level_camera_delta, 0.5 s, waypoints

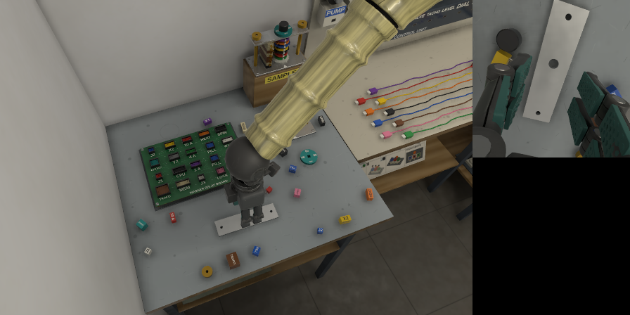R 14 790 355, 1 100 -1, 31 -1 -95, 51. Base. Camera 1679, -1 84 54, 100 2 0

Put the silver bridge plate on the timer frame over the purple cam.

R499537499500500500500 B500500500
